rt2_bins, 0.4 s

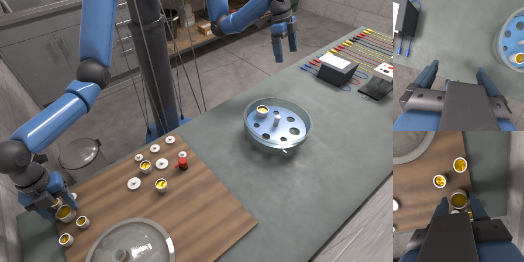R 378 -708 52, 16 -4 -99, -22 -98 0, 52. L 508 209 184, 39 0 -92, 0 -100 0, 94. Base. Camera 850 -601 663, -49 44 -75, 71 70 -5

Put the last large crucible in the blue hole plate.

0 128 128 123 128 128 127 115 128 128 128 128 128 128 0 128 128 128
